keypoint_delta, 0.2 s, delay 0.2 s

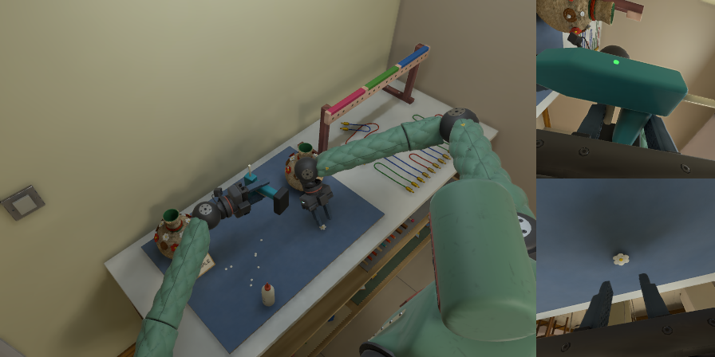R 159 1239 887, 30 87 -40, 79 1 61, 37. L -45 1022 860, 86 0 51, 0 -100 0, 45. Base. Camera 2083, -3 75 66, 100 4 0

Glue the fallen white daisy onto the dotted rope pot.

R498537501506500503497500496 L500500500500504500500495500 B500500500
